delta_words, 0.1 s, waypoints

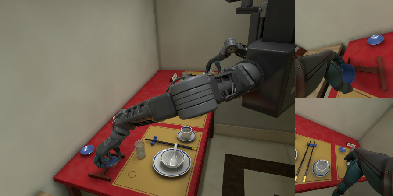R 411 497 1321, 0 100 0, -61 0 80, 96, tips 15 -12 123, 21 106 124, 4 106 125, -13 107 122. L -229 604 650, 0 100 1, 95 0 32, 59, tips 15 -4 124, 24 -80 125, 6 -78 125, -10 -42 56. Base. Camera 1435, -5 44 90, 99 11 0

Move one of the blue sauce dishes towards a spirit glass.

R up 1t500500500 L right 83 down 20 near 11 ccw 2 tipright 1 close 14t501488500i499506500m500505499r500500500 B500500500
